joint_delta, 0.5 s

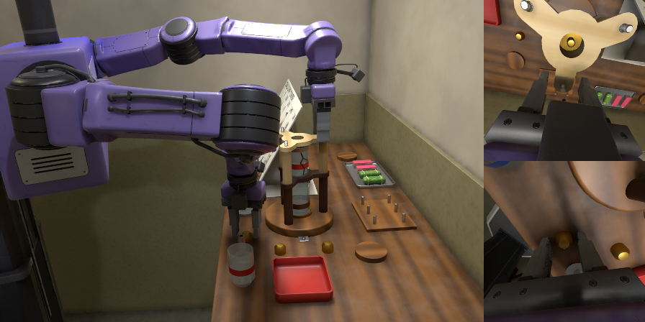R joints 86 27 65 106 57 77 4, 409 -60 27, 0 0 -100, 84 -55 0, 42. L joints 103 -14 57 31 96 101 -11, 618 -38 232, 0 0 -100, 31 95 0, 50. Torso joints 755. Camera 173 -906 541, 25 90 -36, 95 -29 -7

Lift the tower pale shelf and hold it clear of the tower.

R647650547624583620459500 L494494498488499503495465 T498
